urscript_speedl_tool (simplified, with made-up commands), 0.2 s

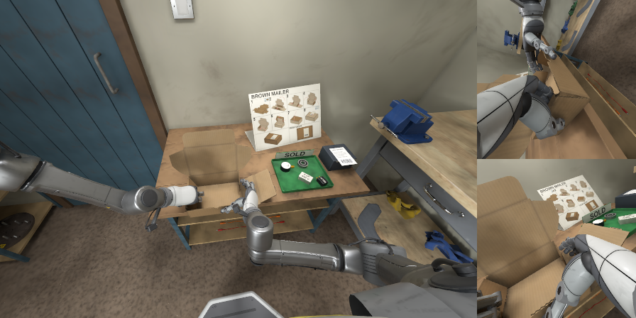R -26 615 396, -68 57 46, 55 -2 83, 104, tips 7 -23 126, 25 125 127, 6 126 127, -11 126 123. L -196 632 392, -11 84 54, -98 0 -20, 17, tips 16 -33 133, 24 -67 133, 6 -66 132, -11 -46 61. Base. Head -9 46. Camera 672, 0 72 70, 100 0 0

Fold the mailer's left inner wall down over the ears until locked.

right: speedl(in_tool([0.002, -0.002, 0.005, 0.00, 0.00, 0.00]), a=5)
right: rq_move(1)
right: set_thumb([0.000, 0.000, 0.000])
right: set_index([-0.003, 0.006, 0.001])
right: set_middle([0.000, 0.000, 0.000])
right: set_ring([0.000, 0.000, 0.000])
left: speedl(in_tool([-0.010, -0.004, -0.020, 0.41, 0.01, -0.02]), a=5)
left: rq_move(250)
left: set_thumb([0.000, 0.000, 0.000])
left: set_index([0.000, 0.000, 0.000])
left: set_middle([0.000, 0.000, 0.000])
left: set_ring([0.000, 0.000, 0.000])
set_base([0.000, 0.000, 0.00])
set_head([0.00, 0.00])
